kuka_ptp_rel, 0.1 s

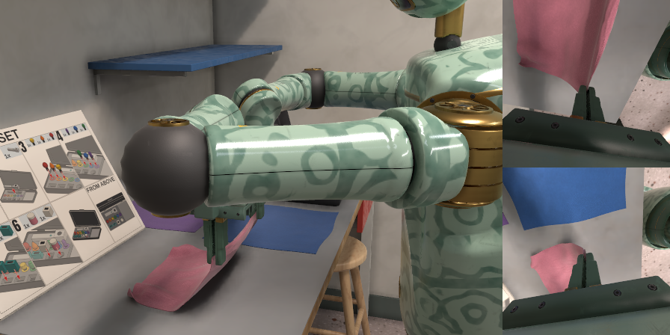R joints 100 28 -88 115 -130 112 -39, 438 -78 102, 1 -1 -100, -100 0 -1, 3. L joints 106 38 -95 120 123 -105 25, 438 131 102, 0 1 -100, -100 0 0, 3. Torso joints 221. Base. Camera 135 863 469, 30 -91 -27, -95 -31 -1

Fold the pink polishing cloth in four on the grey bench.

R: PTP_REL {A1 -0.82, A2 0.20, A3 -0.31, A4 1.99, A5 -0.81, A6 -0.20, A7 1.89}
R: GRIP(6.5)
L: PTP_REL {A1 -0.53, A2 0.37, A3 -0.53, A4 1.98, A5 -1.25, A6 0.60, A7 1.38}
L: GRIP(6.0)
